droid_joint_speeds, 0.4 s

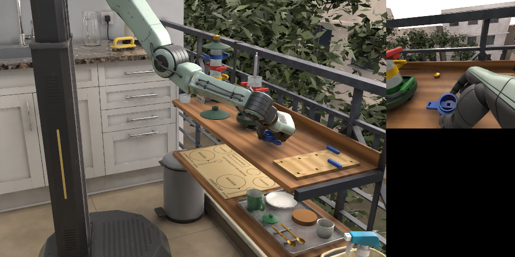R joints 46 36 44 52 -82 -42, 618 -268 40, -2 63 -78, 100 4 0, 32, tips 19 21 149, 19 90 150, 8 53 77, -14 50 69. Torso joints 669. Base. Camera 78 -1511 570, 19 91 -36, 98 -20 1

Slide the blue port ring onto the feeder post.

[-0.03, -0.35, 0.93, -0.06, -0.09, 0.67, 0.86, 0.000, 0.000, 0.000, 0.000, 0.000, 0.000, 0.000, 0.000, 0.000, 0.000, 0.000, 0.000, 0.000, 0.000, 0.000, 0.000]
